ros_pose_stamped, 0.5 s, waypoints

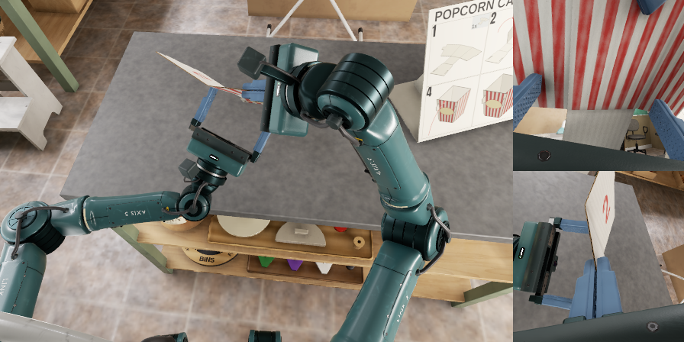R 488 -156 1169, 61 53 -59, 76 -17 62, 0. L 537 -135 1082, 65 -49 58, -46 -86 -22, 110. Base. Camera 121 -170 1556, 50 2 -86, -3 -100 -4
right_pose: {position: {x: 0.4881, y: -0.1556, z: 1.1688}, orientation: {x: 0.620, y: 0.641, z: 0.451, w: 0.036}}
right_gripper: {position: 0.0005}
left_pose: {position: {x: 0.5368, y: -0.1349, z: 1.0820}, orientation: {x: 0.410, y: -0.204, z: 0.873, w: 0.169}}
left_gripper: {position: 0.1100}
base: {forward: 0.0000, left: 0.0000, turn_left: 0.000}

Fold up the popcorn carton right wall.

right_pose: {position: {x: 0.4880, y: -0.1554, z: 1.1680}, orientation: {x: 0.620, y: 0.643, z: 0.449, w: 0.035}}
right_gripper: {position: 0.0000}
left_pose: {position: {x: 0.5587, y: -0.1715, z: 1.1065}, orientation: {x: 0.412, y: -0.186, z: 0.878, w: 0.158}}
base: {forward: -0.0002, left: 0.0000, turn_left: 0.000}
